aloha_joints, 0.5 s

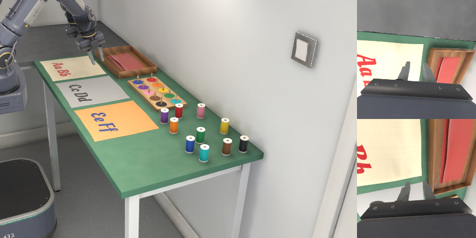R joints -22 44 4 98 -45 41 -33, 509 -32 853, 27 -1 -96, 96 0 27, 33. L joints -5 34 3 105 -43 35 -50, 510 167 854, 27 0 -96, 96 0 27, 33. Torso joints 458. Base. Camera -124 -1863 1617, 45 75 -48, 88 -48 6
[-0.091, 0.590, 0.060, 1.838, -0.756, 0.612, -0.871, 0.30, -0.389, 0.767, 0.066, 1.712, -0.783, 0.708, -0.571, 0.30, 0.458, 0.000, 0.000, 0.000]

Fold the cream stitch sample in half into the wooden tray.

[0.016, 0.532, 0.129, 1.923, -0.599, 0.796, -1.029, 0.33, -0.363, 0.778, 0.182, 1.751, -0.593, 0.872, -0.628, 0.33, 0.458, 0.000, 0.000, 0.000]
